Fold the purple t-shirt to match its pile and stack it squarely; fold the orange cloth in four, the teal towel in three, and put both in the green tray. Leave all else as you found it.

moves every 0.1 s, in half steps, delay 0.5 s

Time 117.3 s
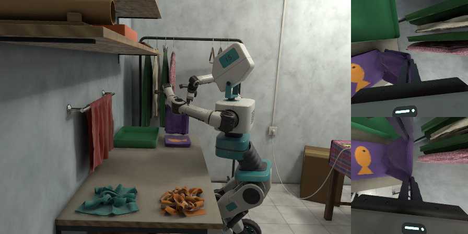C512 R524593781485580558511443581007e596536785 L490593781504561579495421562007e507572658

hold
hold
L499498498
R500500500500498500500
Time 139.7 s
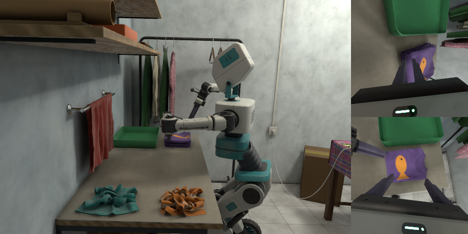C512 R531611752463592511531501595110e607557799 L492639723504574567494433574022e494587602

R493506453490528492500e455472471 L495474410480500498500
R491506447489528493500e454472467 L495482414478500499500
R491506442489528493460 L494490417477500497500
R492510440490528492471 L495492419479498496500
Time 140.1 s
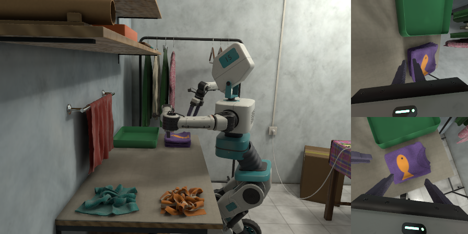C512 R529612746472595512552505586110e597551795 L491629706504581558493442581022e496580593

R489510435490528492500 L495492421480498498500
R488510430489528493500 L495494421480500498500e517482474
R490510425489528493500 L495494421480500498500
R488512418489528493500 L496494423478500499500
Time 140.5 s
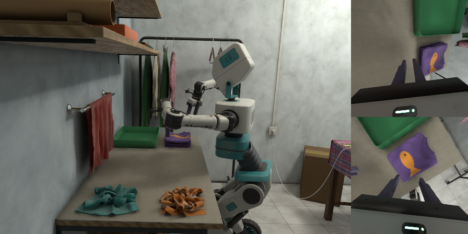C512 R528613736479597510567507574060e589547790 L490625690504588547492453588032e499576585

R486512415490528492500 L496494423478500499500
R487514412490528492500 L496496423480500498500
R485514406489528493500e451492434 L496496423479498496500
R485516402489528493500 L495496426477498497500
